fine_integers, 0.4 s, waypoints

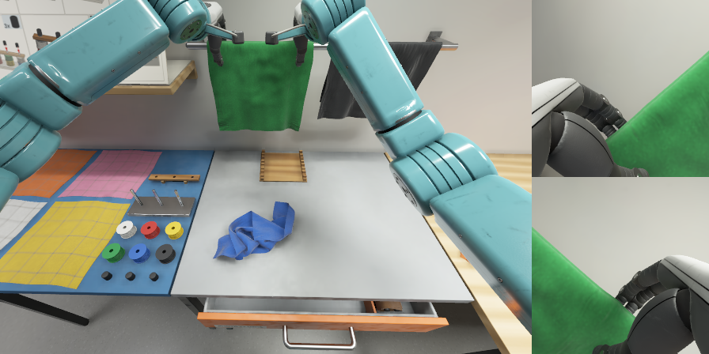R 755 -79 1155, 57 0 -82, 82 -1 57, 45, tips 15 18 124, 21 78 125, 4 78 126. L 757 112 1155, 57 -1 -82, -82 1 -57, 46, tips 15 -17 124, 21 -78 126, 4 -78 125. Base. Head 0 45. Camera 180 0 1291, 71 0 -71, 0 -100 0
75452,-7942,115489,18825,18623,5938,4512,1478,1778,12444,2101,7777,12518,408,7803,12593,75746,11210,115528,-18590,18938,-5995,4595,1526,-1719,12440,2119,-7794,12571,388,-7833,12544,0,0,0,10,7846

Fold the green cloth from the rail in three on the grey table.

75602,-7937,115937,18830,18617,5932,3349,1502,2388,12428,2102,7211,12526,408,7181,12476,75817,11168,115948,-18592,18932,-5989,3401,1531,-2385,12409,2112,-7182,12571,391,-7319,12550,-10,-3,0,26,7840
